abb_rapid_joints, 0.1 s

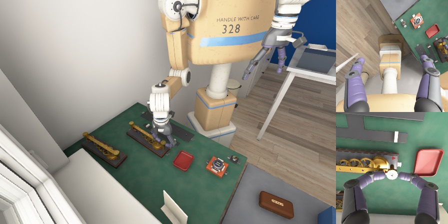R joints -2 -10 42 111 -26 -104 -54, 241 -404 888, -1 1 -100, 80 60 -1, 27, tips 0 -22 130, 0 21 130. L joints 118 -15 -94 90 -79 27 -73, 283 -29 1191, 0 0 -100, 0 -100 0, 126, tips 0 75 146, 0 -74 147. Torso joints 672. Base. Camera 679 -502 1448, -74 21 -64, 29 96 -2
T_ROB_R: MoveAbsJ [-2.1,-10.2,42.0,110.6,-26.5,-104.1,-53.5], vmax, fine, tool0;
T_ROB_R: g_MoveTo 26.6;
T_ROB_R: Set_thumb [0.0,-22.0,129.6];
T_ROB_R: Set_index [0.0,21.1,130.5];
T_ROB_L: MoveAbsJ [117.8,-14.5,-93.6,90.3,-78.8,26.6,-73.3], vmax, fine, tool0;
T_ROB_L: g_MoveTo 126.1;
T_ROB_L: Set_thumb [0.0,74.6,146.0];
T_ROB_L: Set_index [0.0,-74.0,146.6];
Set_torso [671.8];
Set_base [0.0,0.0,0.0];

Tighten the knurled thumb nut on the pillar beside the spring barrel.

T_ROB_R: MoveAbsJ [-0.4,-11.4,45.5,110.2,-34.1,-104.6,-76.0], vmax, fine, tool0;
T_ROB_R: g_MoveTo 26.8;
T_ROB_R: Set_thumb [0.0,-22.2,129.6];
T_ROB_R: Set_index [0.0,21.2,130.4];
Set_base [0.1,-0.2,0.0];
